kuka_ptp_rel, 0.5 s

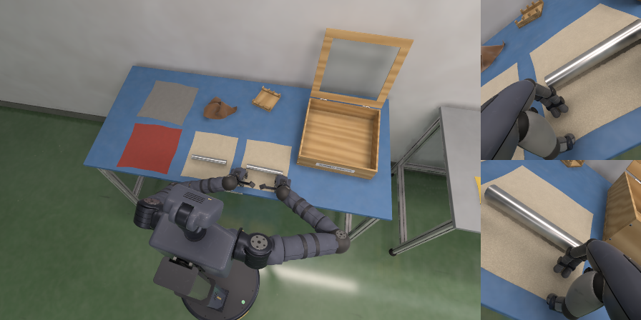R joints 65 64 -91 122 35 -53 72, 480 -208 865, -1 12 -99, 99 11 1, 32, tips 15 23 124, 23 70 126, 6 70 125, -10 40 66, -21 39 60. L joints 35 11 -62 112 3 -100 73, 459 -30 866, 2 -12 -99, -99 -11 0, 32, tips 15 -23 124, 24 -70 125, 6 -70 125, -10 -40 66, -22 -39 60. Torso joints 702. Base. Camera -147 -277 2341, 43 18 -88, 33 -94 -4

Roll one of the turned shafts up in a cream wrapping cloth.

R: PTP_REL {A1 -0.17, A2 -0.06, A3 -0.03, A4 0.02, A5 -0.26, A6 0.00, A7 0.18}
R: GRIP(21.9)
R: SET_thumb({thumb_x -0.4, thumb_y 5.4, thumb_z 0.4})
R: SET_index({index_x -0.1, index_y -4.7, index_z 0.4})
R: SET_middle({middle_x 0.8, middle_y -4.7, middle_z 0.9})
L: PTP_REL {A1 -0.08, A2 0.01, A3 -0.05, A4 -0.21, A5 -0.08, A6 0.25, A7 0.02}
L: GRIP(22.4)
L: SET_thumb({thumb_x -0.1, thumb_y -4.5, thumb_z -0.5})
L: SET_index({index_x 0.0, index_y 4.2, index_z 0.0})
L: SET_middle({middle_x 0.0, middle_y 3.9, middle_z -0.1})
